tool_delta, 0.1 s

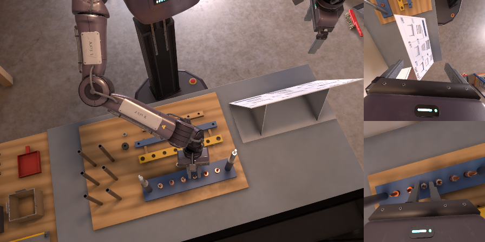R 8 1142 259, 4 90 -42, -100 0 -8, 25. L 357 741 589, 0 100 0, 6 0 100, 110. Base. Camera 1216, -3 92 39, 100 3 0

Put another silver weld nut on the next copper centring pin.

R496513479505505490511 L500500500 B500500500
